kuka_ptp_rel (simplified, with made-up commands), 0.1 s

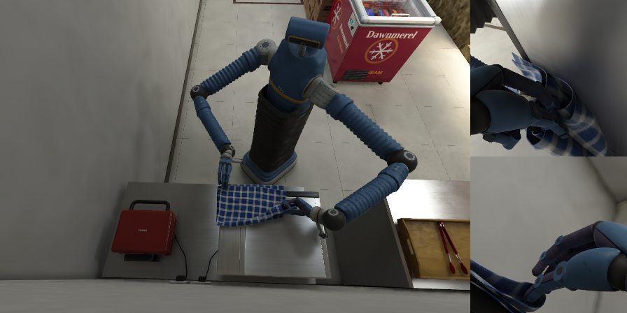R joints 75 15 -86 94 -59 -43 125, 786 292 1226, 70 69 -14, 10 10 99, 17, tips 15 25 145, 23 57 143, 6 58 142, -11 59 137. L joints 126 84 -121 93 -33 70 10, 684 566 1242, 79 -51 -34, 61 67 42, 0, tips 15 -38 144, 23 -51 142, 1 -43 141, -10 -35 58. Torso joints 460. Camera 1007 640 2267, -30 -37 -88, -77 64 0

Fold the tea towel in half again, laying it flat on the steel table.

R: PTP_REL {A1 -0.02, A2 -0.07, A3 0.02, A4 -0.15, A5 -0.09, A6 0.06, A7 0.09}
R: GRIP(9.2)
R: SET_index({index_x 0.0, index_y -2.1, index_z 0.0})
R: SET_middle({middle_x 0.0, middle_y -1.7, middle_z 0.0})
R: SET_ring({ring_x 0.0, ring_y -1.8, ring_z 0.0})
